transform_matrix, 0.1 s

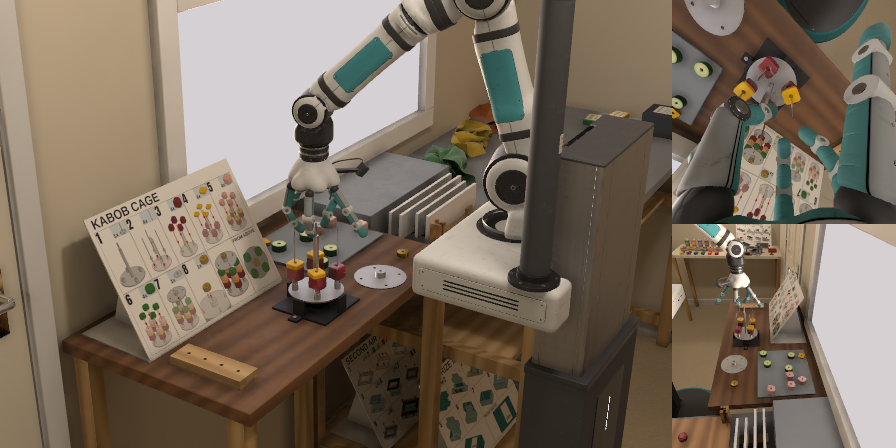R 452 107 1063, 1 -2 -100, 23 97 -1, 37, tips 0 -27 147, 106 -35 136, 16 22 147, -15 21 147, -108 -35 134. Base. Camera -640 1687 1918, 50 -76 -41, -84 -55 0
matrix: -0.974 0.225 0.013 0.452 0.225 0.974 -0.016 0.107 -0.016 -0.013 -1.000 1.063; gripper: 0.037; thumb: 0.000 -0.027 0.147; index: 0.106 -0.035 0.136; middle: 0.016 0.022 0.147; ring: -0.015 0.021 0.147; little: -0.108 -0.035 0.134
base: 0.000 0.000 0.000

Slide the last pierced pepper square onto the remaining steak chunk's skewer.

matrix: -0.934 0.357 0.008 0.488 0.356 0.934 -0.015 0.078 -0.013 -0.011 -1.000 1.079; gripper: 0.036; thumb: 0.000 -0.026 0.147; index: 0.110 -0.036 0.131; middle: 0.015 0.021 0.147; ring: -0.016 0.021 0.147; little: -0.112 -0.036 0.130
